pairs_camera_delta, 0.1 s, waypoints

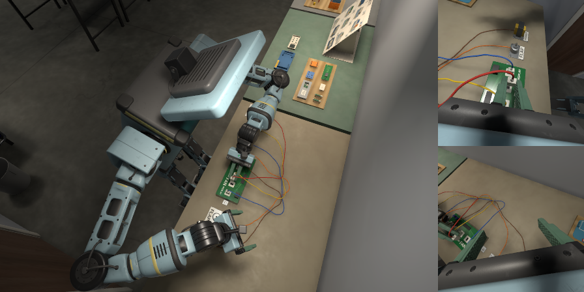R 93 292 833, 65 16 74, 33 82 -47, 110. L 64 136 1053, -31 91 27, -91 -36 19, 17. Base. Camera 1081, -3 -49 -87

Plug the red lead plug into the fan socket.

R: position x=-1 y=+0 z=-1 rotation rx=+0.0 ry=-0.2 rz=+0.0 | L: position x=+0 y=+7 z=+9 rotation rx=-0.1 ry=+0.2 rz=-0.2 grip=-17 | base forward=+0 left=+0 turn_left=+0.0
